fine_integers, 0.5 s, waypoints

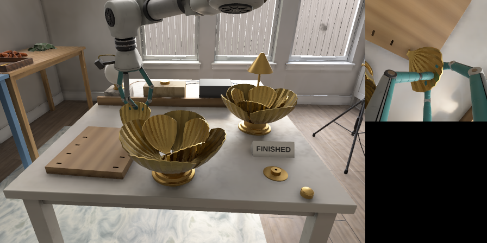R 584 -194 106, 11 -2 -99, 98 -14 11, 32, tips 0 12 190, 22 17 200, -22 16 200. Base. Camera -160 -340 418, 90 -1 -43, -2 -100 -1
58379,-19422,10629,23126,20016,1080,3154,0,1155,18963,2206,1654,19953,-2199,1632,19963,0,0,0

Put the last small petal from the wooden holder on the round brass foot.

56370,-20013,19442,26973,15250,1223,3138,0,2284,18439,2108,1125,19882,-2108,1109,19948,-3,-6,-1
